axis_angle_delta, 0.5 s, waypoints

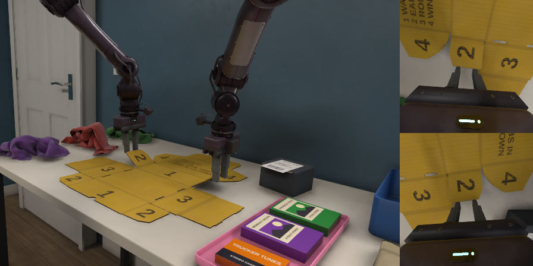R 497 -109 49, 6 3 -100, 100 -4 6, 28. L 496 278 50, 6 -3 -100, -100 -4 -6, 28. Base. Camera -201 -568 330, 78 60 -19, 62 -78 6

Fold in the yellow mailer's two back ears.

right position: 0.1 5.1 0.9; rotation: 0.98 0.15 0.14 20.7
left position: 0.2 -5.1 0.8; rotation: -0.98 0.14 -0.14 20.9; gripper: 2.8
base: 0.0 0.0 0.0
